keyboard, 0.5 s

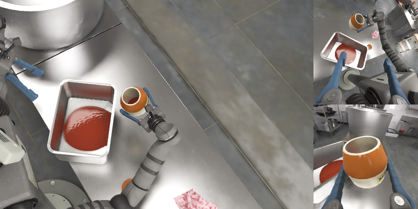R 24 1512 728, -53 39 75, 71 -28 65, 119. L -340 1301 683, 70 67 -25, 3 -39 -92, 124. Camera 1772, 7 90 43, 100 -8 0

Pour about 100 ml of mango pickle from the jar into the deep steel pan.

R> d100 f26 s35 k3 e16 j11 x10
